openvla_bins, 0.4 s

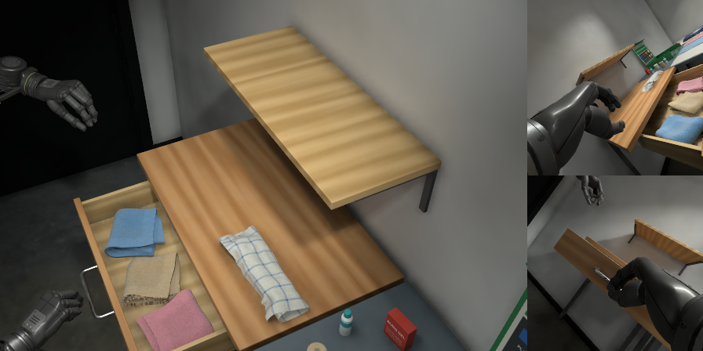R -415 283 1275, 41 7 91, 36 -93 -9, 0, tips 15 42 124, 24 51 125, 6 50 125, -10 41 60, -21 41 55. L -427 -127 1396, 62 72 30, -68 30 67, 26, tips 15 -26 124, 24 -67 125, 6 -67 125, -10 -40 66, -22 -39 59. Base. Camera 1771, -1 -73 -68

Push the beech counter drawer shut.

130 128 128 128 128 128 0 128 128 128 128 128 128 128 128 128 128 128 128 128 128 128 128 128 128 128 128 128 69 128 128 128 128 128 128 128 128 128 128 128 128 128 128 128 128 128 128
